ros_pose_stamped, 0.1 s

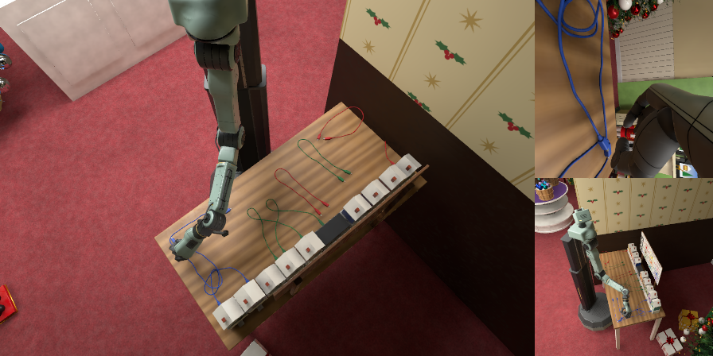R 531 -254 55, -29 -60 -74, 90 -43 0, 10, tips 22 36 129, 23 77 131, 8 52 89, -13 49 80. Base. Camera 823 172 1485, -38 -3 -92, 1 100 -4
pose: {position: {x: 0.5313, y: -0.2544, z: 0.0546}, orientation: {x: 0.790, y: 0.498, z: -0.302, w: 0.192}}
gripper: {position: 0.0098}
thumb: {thumb_x: 0.0218, thumb_y: 0.0356, thumb_z: 0.1286}
index: {index_x: 0.0234, index_y: 0.0768, index_z: 0.1308}
middle: {middle_x: 0.0083, middle_y: 0.0522, middle_z: 0.0891}
ring: {ring_x: -0.0133, ring_y: 0.0486, ring_z: 0.0799}
base: {forward: 0.0000, left: 0.0000, turn_left: 0.000}

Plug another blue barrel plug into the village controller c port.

pose: {position: {x: 0.5277, y: -0.2473, z: 0.0425}, orientation: {x: 0.794, y: 0.491, z: -0.304, w: 0.189}}
thumb: {thumb_x: 0.0218, thumb_y: 0.0356, thumb_z: 0.1287}
index: {index_x: 0.0234, index_y: 0.0767, index_z: 0.1308}
middle: {middle_x: 0.0083, middle_y: 0.0522, middle_z: 0.0893}
ring: {ring_x: -0.0133, ring_y: 0.0486, ring_z: 0.0793}
base: {forward: 0.0002, left: 0.0000, turn_left: 0.000}
